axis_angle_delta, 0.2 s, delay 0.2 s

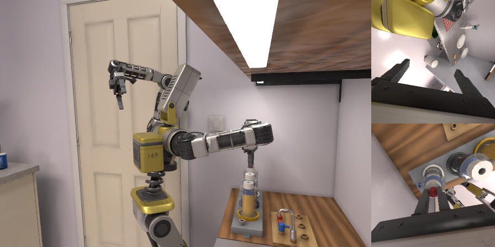R 448 -136 203, 1 0 -100, -80 -60 -1, 20. L -171 34 559, 2 -64 -76, -1 -77 64, 110. Base. Camera -388 -1147 586, 41 90 -12, 91 -42 -2

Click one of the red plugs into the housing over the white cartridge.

right position: -0.1 0.0 0.0; rotation: 0.58 0.81 -0.01 0.1; gripper: 3.3
left position: 0.0 0.0 0.0
base: 0.0 0.0 0.0
